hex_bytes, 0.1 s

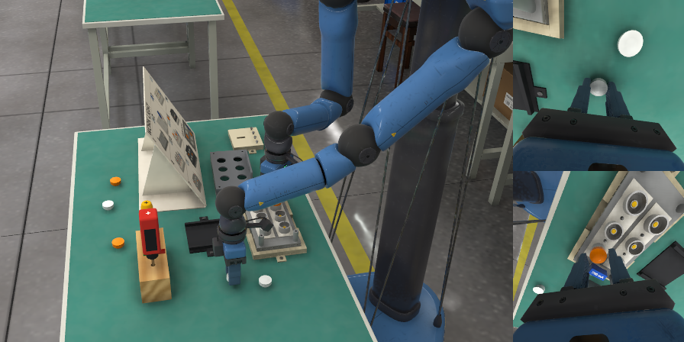R 64 1015 1394, 0 100 0, -55 0 -84, 38. L -48 1069 1135, 0 100 1, 21 1 -98, 31. Base. Camera 1089, 1 56 83, 100 -1 0

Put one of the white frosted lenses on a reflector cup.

7A685A7CB80080080083980A8027F5800800800B3D800800800
